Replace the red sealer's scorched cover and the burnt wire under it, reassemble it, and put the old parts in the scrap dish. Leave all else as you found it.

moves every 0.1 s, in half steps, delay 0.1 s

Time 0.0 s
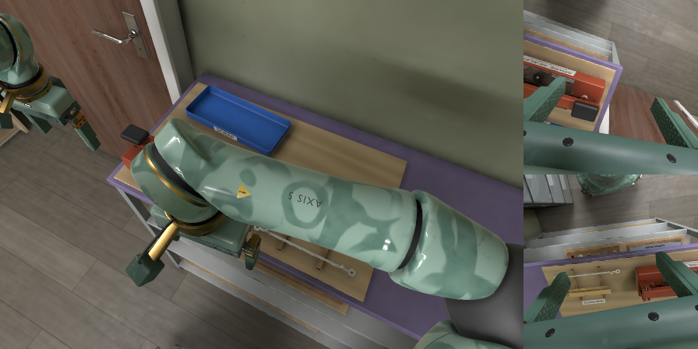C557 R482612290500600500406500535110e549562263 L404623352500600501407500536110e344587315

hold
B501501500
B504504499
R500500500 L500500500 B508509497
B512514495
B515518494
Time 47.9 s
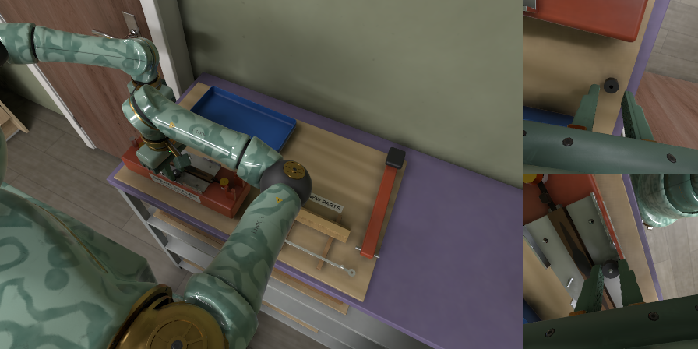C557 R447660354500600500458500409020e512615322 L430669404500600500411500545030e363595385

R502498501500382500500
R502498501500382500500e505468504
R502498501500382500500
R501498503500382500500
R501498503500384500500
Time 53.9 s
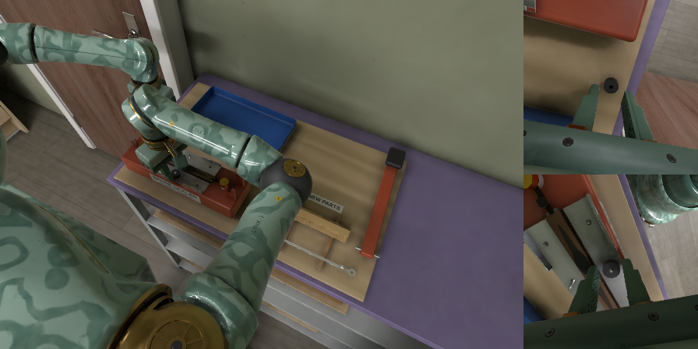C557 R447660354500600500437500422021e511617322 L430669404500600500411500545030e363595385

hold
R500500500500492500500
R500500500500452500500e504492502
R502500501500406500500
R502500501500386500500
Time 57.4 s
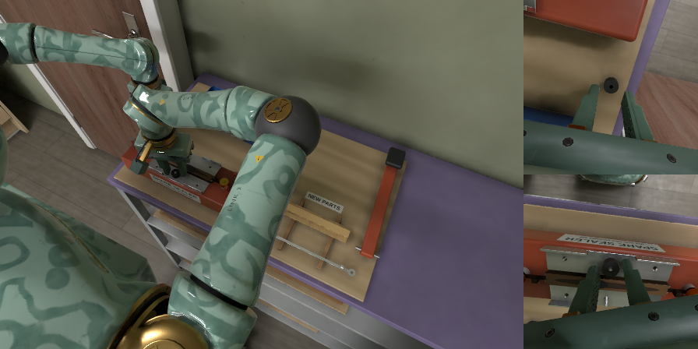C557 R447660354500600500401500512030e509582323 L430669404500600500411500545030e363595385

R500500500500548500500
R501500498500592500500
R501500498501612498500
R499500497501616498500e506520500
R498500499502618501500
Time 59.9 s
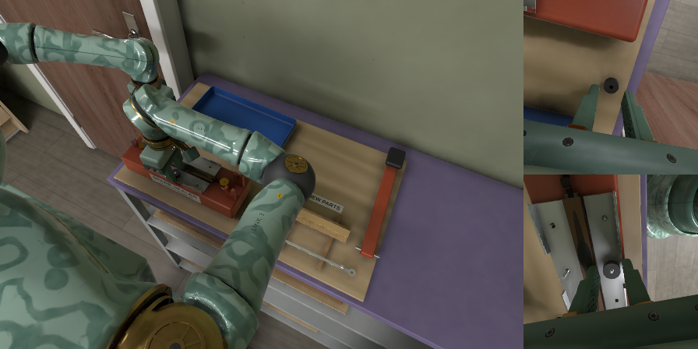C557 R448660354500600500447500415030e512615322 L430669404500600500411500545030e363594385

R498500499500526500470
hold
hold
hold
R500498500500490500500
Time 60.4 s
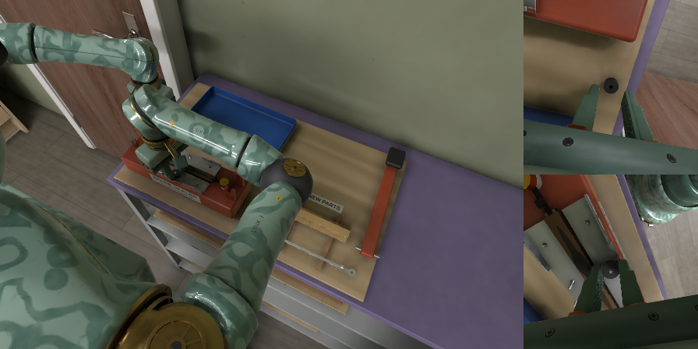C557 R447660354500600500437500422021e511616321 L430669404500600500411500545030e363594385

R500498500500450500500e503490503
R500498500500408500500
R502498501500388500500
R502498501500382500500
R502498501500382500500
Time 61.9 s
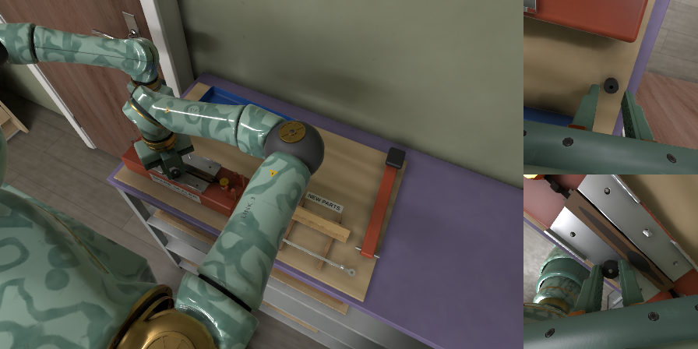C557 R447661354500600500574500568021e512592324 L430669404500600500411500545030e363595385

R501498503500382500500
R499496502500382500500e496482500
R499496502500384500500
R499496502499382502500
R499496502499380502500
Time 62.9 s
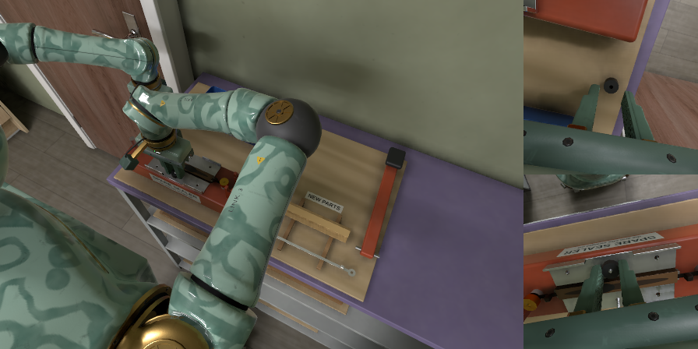C557 R447661354500600500402500522021e509582323 L430669404500600500411500545030e363595385

hold
hold
hold
R501496503502500501510
R501496503502500501509
R500498500
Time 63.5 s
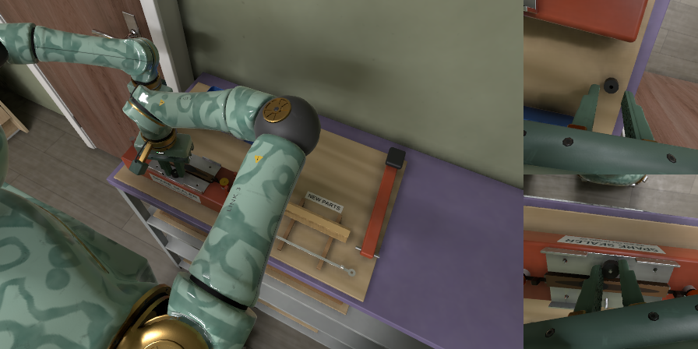C557 R447660355500600500401500512030e509581323 L430669404500600500411500545030e363595385

hold
R499500497501526498500
R498498499501572498500
R500498500500606500500
R501500498500616500500
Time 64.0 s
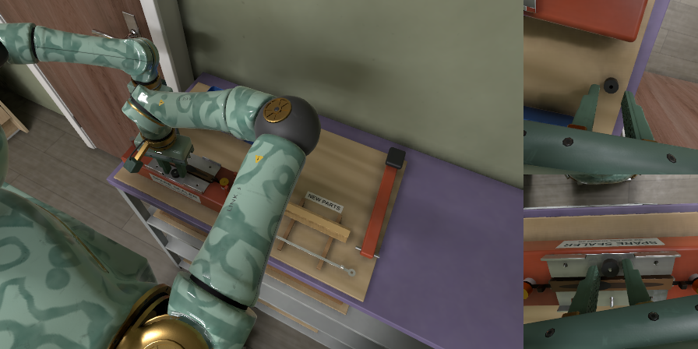C557 R447660355500600500411500545030e509583324 L430669404500600500411500545030e363595385

R501500498500616500500e508526501
R498498499502618501500
R500498500503618499500
R501498498501616498500
R501500498500616500500
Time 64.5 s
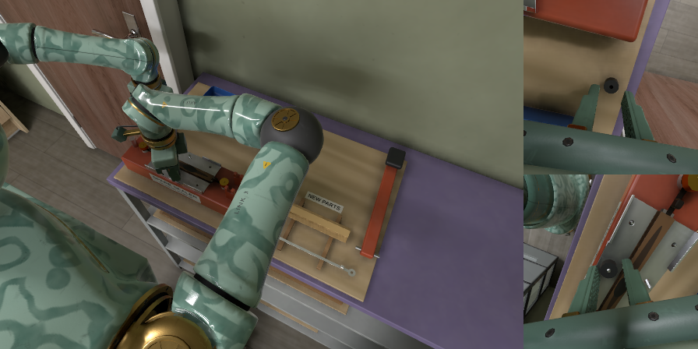C557 R447660354500600500500500600030e511588324 L430669404500600500411500545030e363595385

R501500498502618501500
R500500500503616499500
R498500499501616498500
R498500499500616500500
R499498497502616501500e505534498
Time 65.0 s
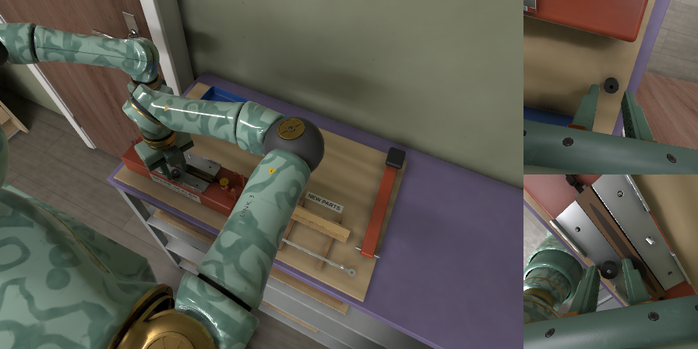C557 R447660355500600500589500546030e512594324 L430669404500600500411500545030e363595385

R501498498503616499500
R501500498501618498500
R498502499500618500500
R498500499500616500500
R501500498501616498500
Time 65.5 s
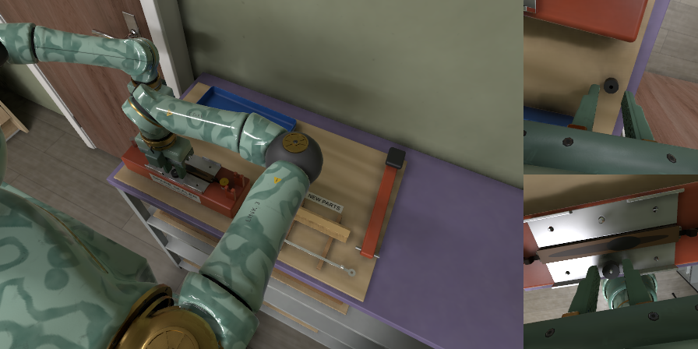C557 R447660355500600500581500442030e513603323 L430669404500600500411500545030e363595385

R501500498501618498500
R499500497501616498500
R499500497500616500500e495540496
R498500499502618501500
R500500500501616498500
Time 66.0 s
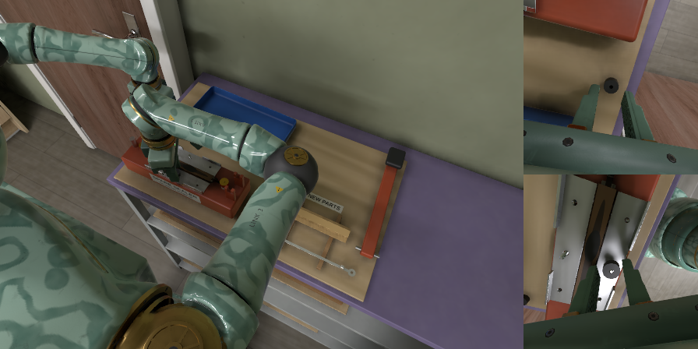C557 R447660354500600500485500401030e512613322 L430669404500600500411500545030e363595385

R501498498501590498500
R499498497501544498500
R498500499500510500470
R500500500
hold
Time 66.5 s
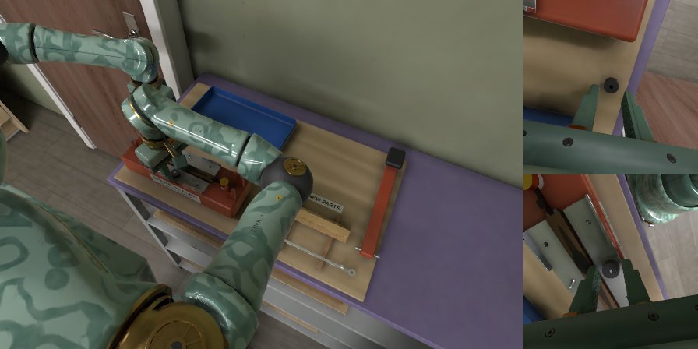C557 R447660354500600500437500422020e511616322 L430669404500600500411500545030e363595385

hold
R500500500500474500500
R500500500500428500500
R502498501500394500500
R502498501500382500500
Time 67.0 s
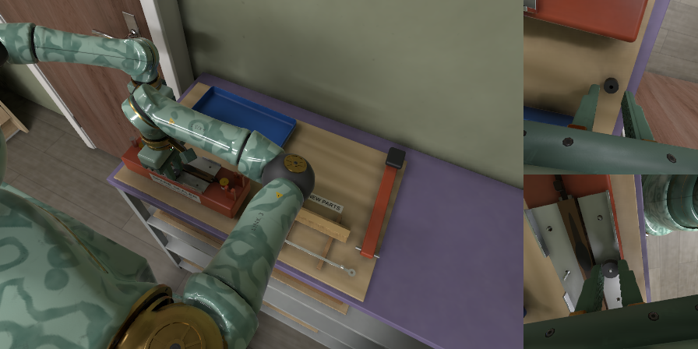C557 R447660354500600500479500402020e512612322 L430669404500600500411500545030e363595385

R502498501500382500500
R502498501500382500500e503470503
R502498501500382500500
R501498503500382500500
R501498503500382500500
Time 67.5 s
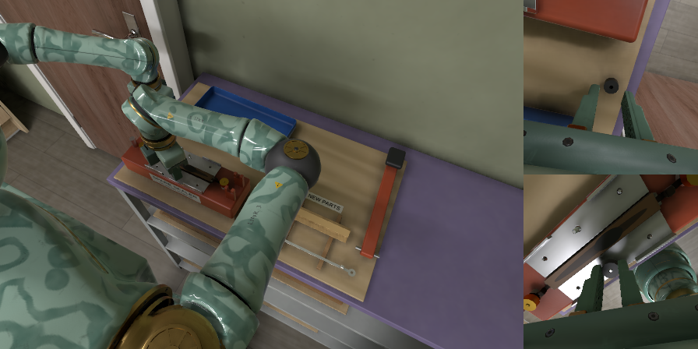C557 R447660354500600499577500436020e513603323 L430669404500600500411500545030e363595385

R501498503502382501500
R501498503502382501500
R501498503500380500500
R500498504500380500500
R500498504500382500500
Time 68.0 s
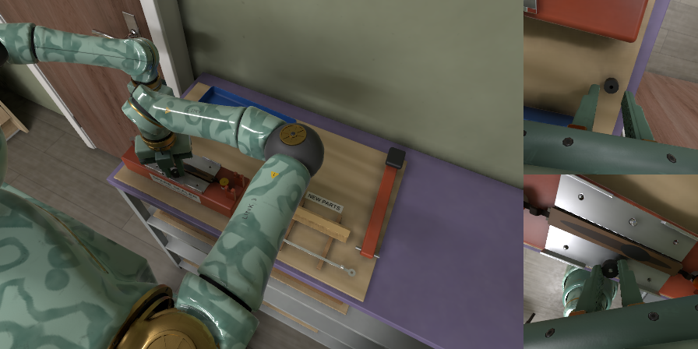C557 R447660354500600499592500540020e512594324 L430669404500600500411500545030e363595385

R500498504502382501500
R500498504501382503500e498480499
R498498504500382500500
R498498504500382500500
R498498504501382503500
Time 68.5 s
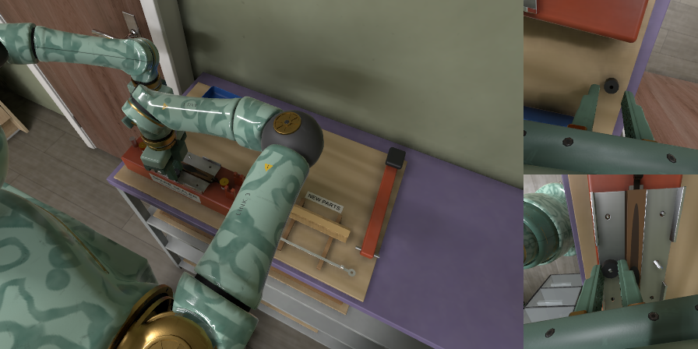C557 R447660354500600499506501600020e511587324 L430669404500600500411500545030e363595385

R499498502501382503500
R499498502500380500500
R499498502500382500500
R499498502500382500500
R499498502500382500500
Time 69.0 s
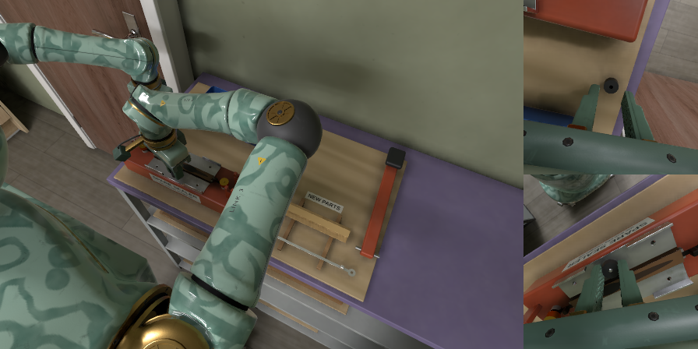C557 R447660354500600500414500551020e509582323 L430669404500600500411500545030e363595385

R499498502500408500500
R499498502500454500500
hold
hold
R499498502500500500510
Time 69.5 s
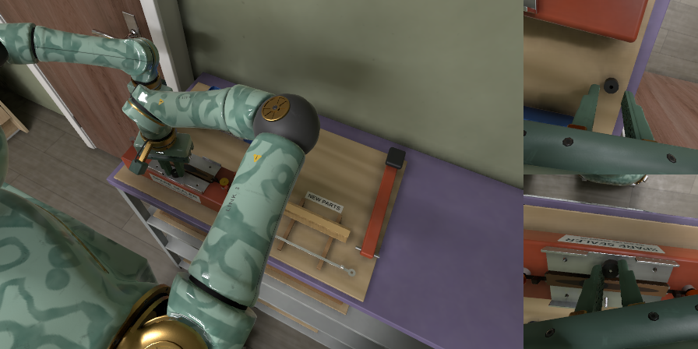C557 R447660354500600500401500511020e509581323 L430669404500600500411500545030e363595385

hold
R500498500
hold
R501498498500508500500
R501498498502550501500e506514500
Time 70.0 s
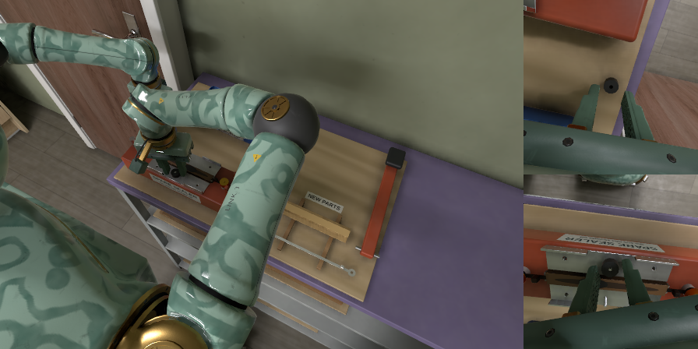C557 R447660354500600499401500513030e509581323 L430669404500600500411500545030e363595385

R500500500502594501500
R500500500500612500500
R499500497501616498500
R499500497501616498500
R499500497500616500500
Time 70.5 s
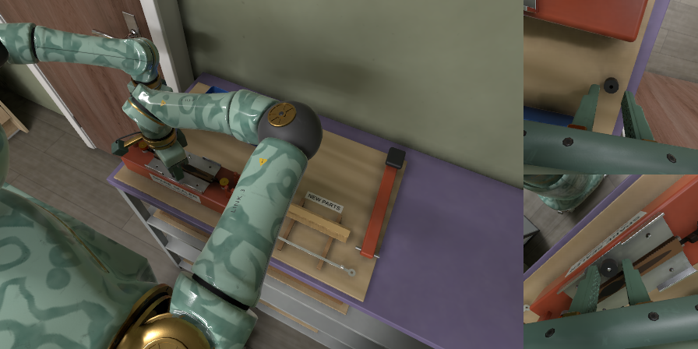C557 R447660354500600500457500590030e510585324 L430669404500600500411500545030e363595385

R500500500502618501500
R500500500502616501500
R501498498500616500500e506528500
R501498498501616498500
R500500500501616498500
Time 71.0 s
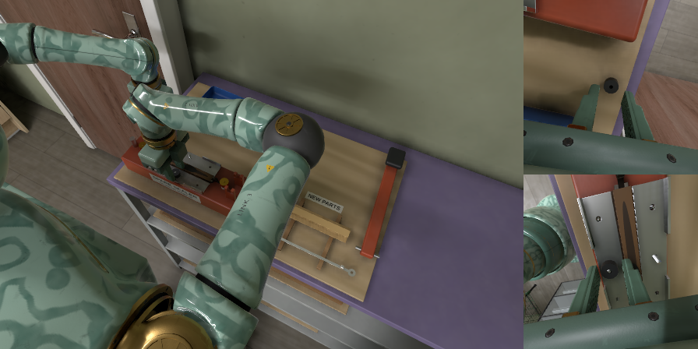C557 R447660354500600500561500579030e512591324 L430669404500600500411500545030e363595385

R498500499503616499500
R498500499502618501500
R499500497500618500500
R501500498500618500500
R501500498501616498500
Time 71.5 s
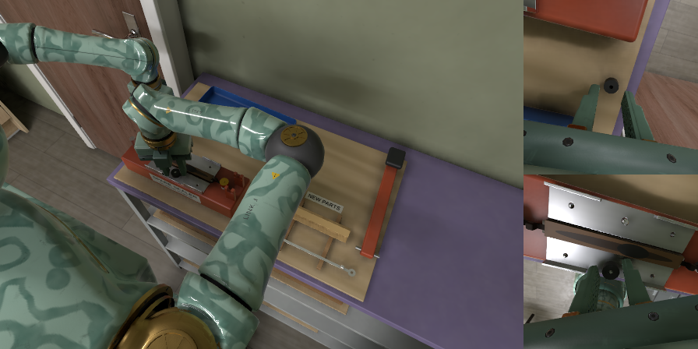C557 R447660355500600500598500482030e513598323 L430669404500600500411500545030e363595385

R501500498501616498500e501534498
R498500499501618498500
R498500499500616500500
R499500497500616500500
R501500498501616498500
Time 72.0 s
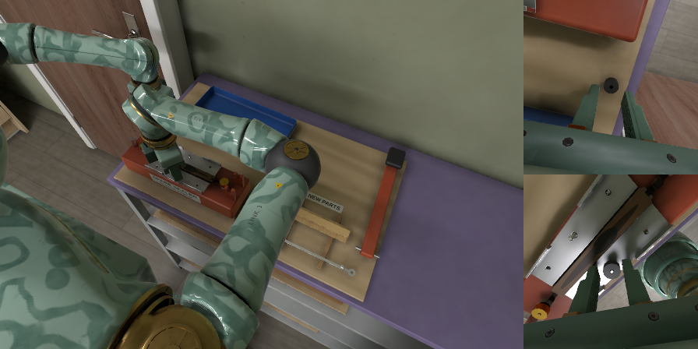C557 R447660354500600500529500404030e513607323 L430669404500600500411500545030e363595385

R501500498501616498500
R498500499501616498500
R498500499501608498500e491538494
R498498499501568498500
R501500498500526500470
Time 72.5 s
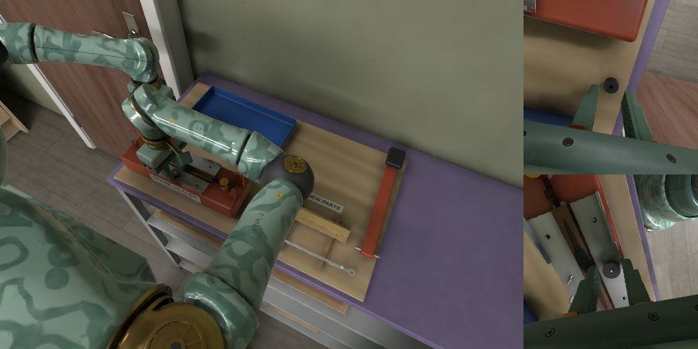C557 R447660355500600500439500421030e511615322 L430669404500600500411500545030e363594385

R501500498
hold
hold
R500500500500490500500
R500500500500450500500
R500500500500408500500
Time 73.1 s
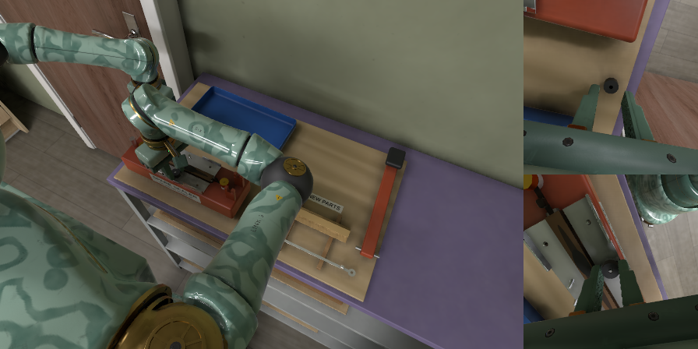C557 R447660354500600500443500418021e512614322 L430669404500600500411500545030e363594385

R502500501500390500500
R502500501500386500500
R502500501500384500500
R502500501500382500500
R502498501500384500500
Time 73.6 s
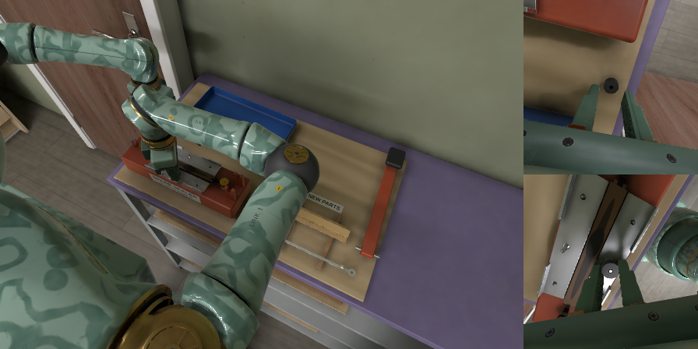C557 R447660354500600500541500409021e513605323 L430669404500600500411500545030e363594385

R501498503500384500500
R501498503500384500500
R501498503500386500500e499474502
R501498503502384501500
R501498503502384501500
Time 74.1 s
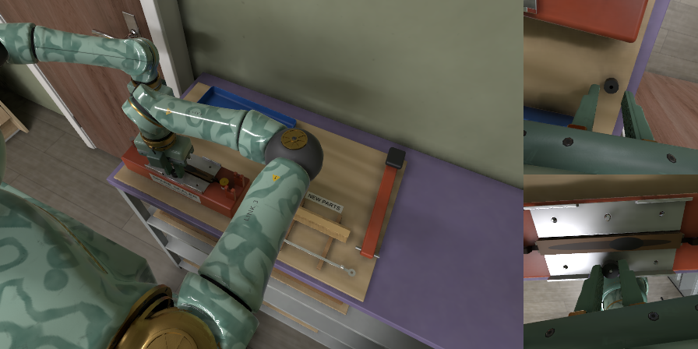C557 R447660354500600499600500493021e513597323 L430669404500600500411500545030e363595385

R501498503502384501500
R501498503500384500500
R501498503500384500500
R501498503500382500500
R499498502500384500500
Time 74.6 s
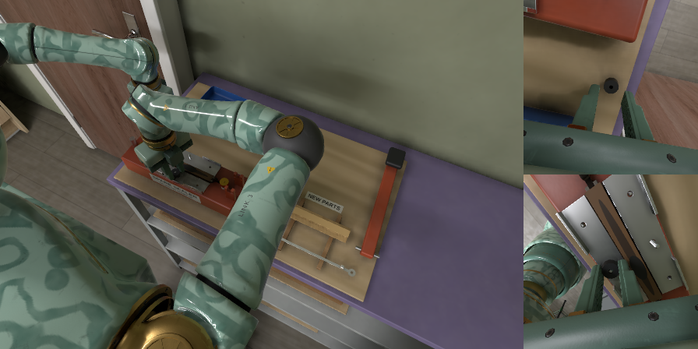C557 R447660354500600500553500585020e511589324 L430669404500600500411500545030e363595385

R499498502500384500500
R499498502499384502500
R499498502499384502500
R499498502500384500500e496490500
R499498502500384500500
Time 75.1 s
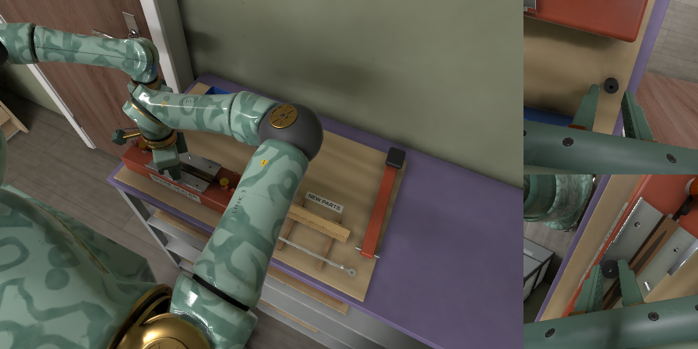C557 R447660354500600500450500586020e510584323 L430669404500600500411500545030e363595385

R499498502500386500500
R499498502500392500500
R499494502500432500500
R500490500
R500492500502496501500
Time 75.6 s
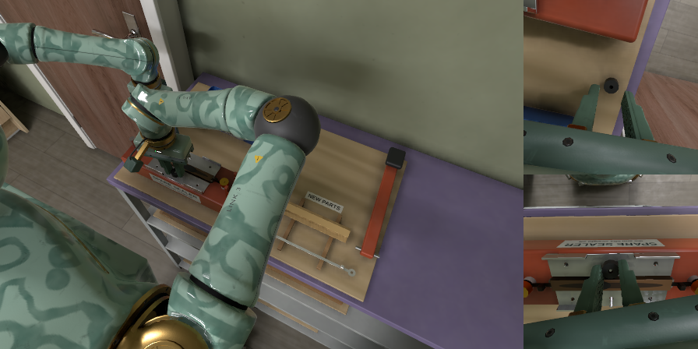C557 R447659354500600499402500520020e509581323 L430669404500600500411500545030e363595385

R500496500
hold
hold
R503480499500502500500
R507460499500506500500
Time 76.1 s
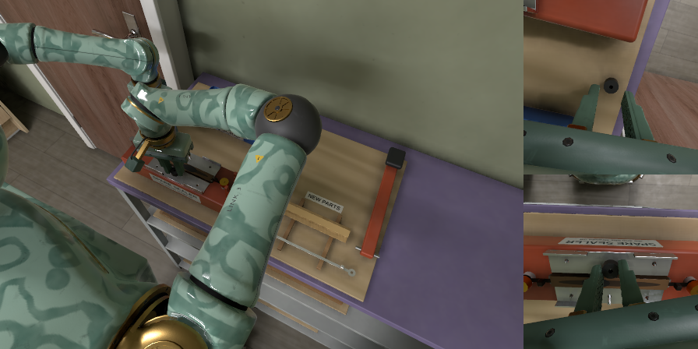C557 R447657354500600500402500520020e509580323 L430669404500600500411500545030e363595385

R523456496500520500500
R539462494500536500500 L502496496500506500500
R562470495500556500500 L513482479500532500500
R581476492498572499500 L525466459500562500500
R597482490500588500500 L533454444500584500500
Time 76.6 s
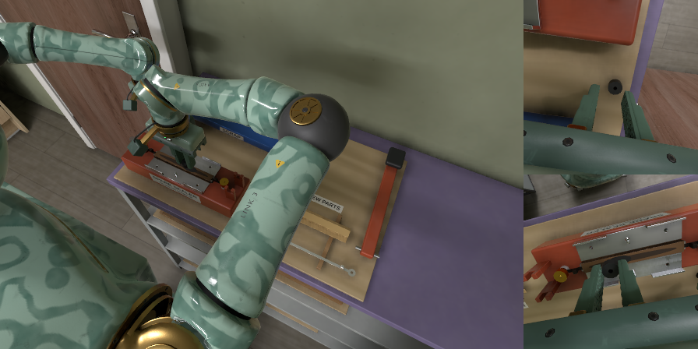C557 R461648354500600500419500558020e520575315 L433665400500600500424500565030e364594385

R606486489500596500500 L537448435500596500485
R601492489498592499500 L540446434500600500500
R592498492499584497500 L539448436500600500500
R583506493501576498500 L536456439497594501500
R574514493501566498500 L531466446497584501500
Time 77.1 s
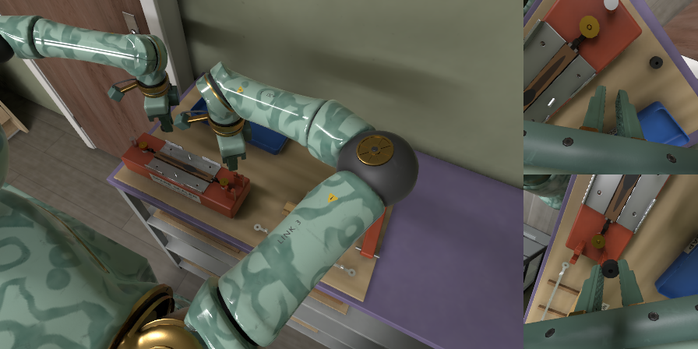C557 R485646352500600500481500598020e534575303 L442653384500600500497500600015e369591385

R563524493501558498500 L524484456500568500500
R554532494500552500500 L518500466500552500500
R545538496500542500500 L511518479498530499500
R538544496501534498500 L506528490498514499500
R531554498501528498500 L502522496500504500500
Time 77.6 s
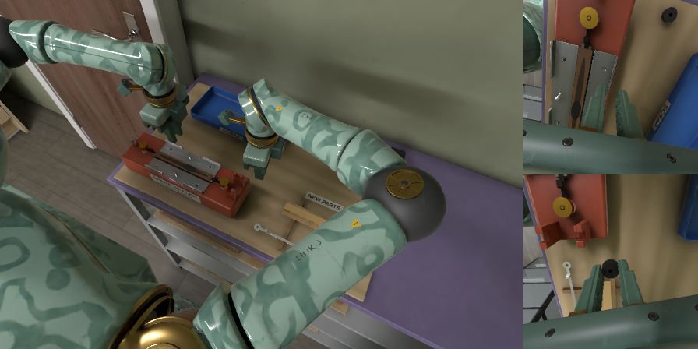C557 R502656351500600500532500595020e543583294 L448653375500600500545501589015e376594385

R525564497500522500500
R519572497500516500500 L498500499
R510574497500510500500
R504564500
R500546500
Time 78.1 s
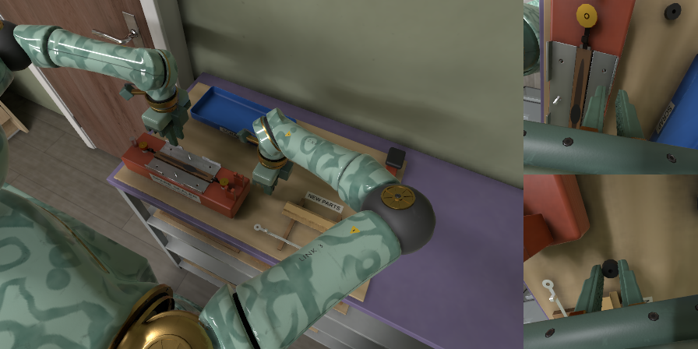C557 R506675351499600500545501589020e544594295 L448654375500600500545500589015e376594385

R499524497
hold
hold
hold
R501502498 L500516500
R501500498 L499534497
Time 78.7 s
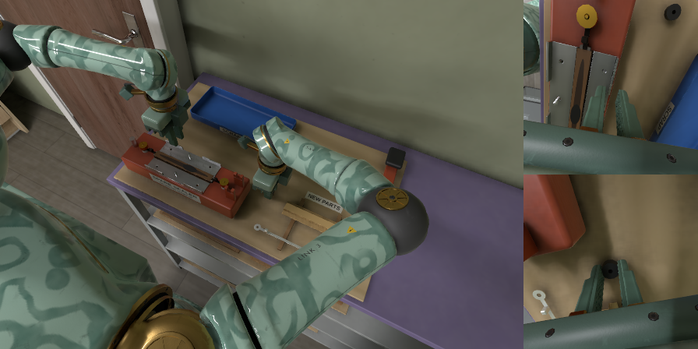C557 R506677351500600500545500589020e544595295 L448655375500600500545500589015e376595385

L499536497
L501528498
L500514500
hold
hold
